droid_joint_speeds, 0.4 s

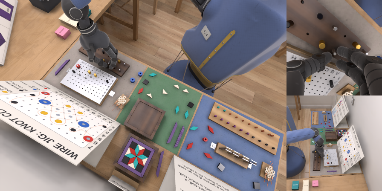R joints 134 36 -121 109 -63 42 13, 688 -128 42, -11 23 -97, -87 45 21, 8, tips 0 -16 176, 15 15 178, -15 14 178. Torso joints 324. Base. Camera 757 255 634, -22 -26 -94, -86 50 6

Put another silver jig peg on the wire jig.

[0.00, 0.00, 0.00, 0.00, 0.00, 0.00, 0.00, 1.00, 0.000, 0.011, -0.001, 0.000, -0.015, 0.000, 0.000, -0.013, 0.000, 0.000, 0.000, 0.000, 0.000]
